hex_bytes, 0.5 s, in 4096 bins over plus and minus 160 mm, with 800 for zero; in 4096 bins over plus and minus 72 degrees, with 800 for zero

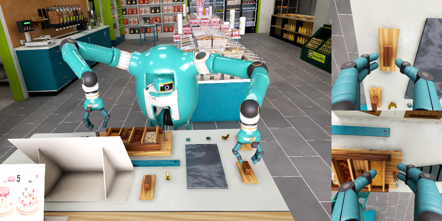R -360 533 1070, 0 100 0, -100 0 -4, 45, tips 0 -31 145, 12 31 147, -12 31 147. L 311 626 869, 4 100 1, -100 4 5, 37, tips 0 28 146, 12 -26 147, -12 -27 146. Base. Camera 696, -2 40 91, 100 5 0

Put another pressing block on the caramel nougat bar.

800800800800800800A3E80080080080080080080080080080881A94D800800800D9680078C80080086E7FF80086E800800800800
